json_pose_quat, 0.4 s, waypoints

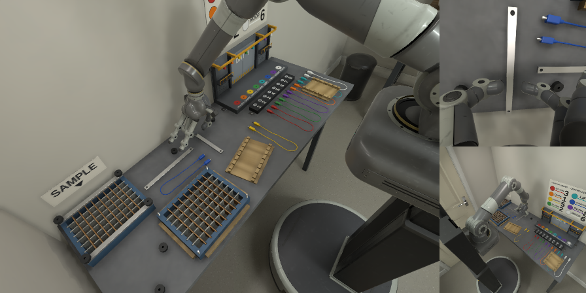R 688 113 849, 0 10 -99, 9 99 10, 28, tips 0 -27 158, 30 123 159, 0 24 160, -30 125 157. Base. Camera 165 565 1556, 43 -47 -77, -79 -61 -7
{"arm": {"position": [0.688, 0.113, 0.849], "rotation": [0.002, -0.046, -0.998, -0.052], "gripper": 0.028, "thumb": [0.000, -0.027, 0.158], "index": [0.030, 0.123, 0.159], "middle": [0.000, 0.024, 0.160], "ring": [-0.030, 0.125, 0.157]}, "base": [0.000, 0.000, 0.000]}

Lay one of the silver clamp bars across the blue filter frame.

{"arm": {"position": [0.687, 0.114, 0.805], "rotation": [-0.003, -0.045, -0.998, -0.051], "index": [0.030, 0.125, 0.157], "ring": [-0.030, 0.124, 0.157]}}
